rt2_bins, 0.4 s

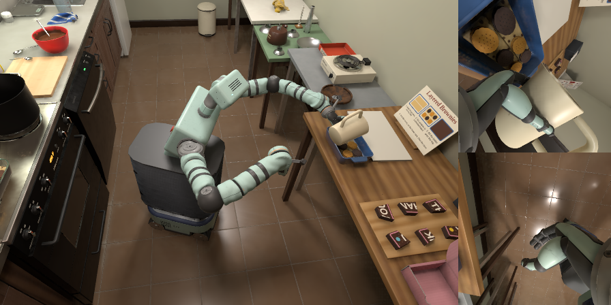R 572 -153 949, 29 89 -35, -11 -33 -94, 32, tips 13 17 104, 18 61 105, 3 62 106. L 810 67 1016, 50 -74 46, -40 27 88, 81, tips 7 12 102, 18 -89 104, 2 -90 104. Base. Camera 462 -953 1858, -12 65 -75, 97 23 4

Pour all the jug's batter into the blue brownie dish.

0 128 128 128 128 128 128 154 128 128 128 128 128 128 128 128 128 135 114 128 122 133 128 22 128 128 128 128 128 128 128 128 128 128 128 128
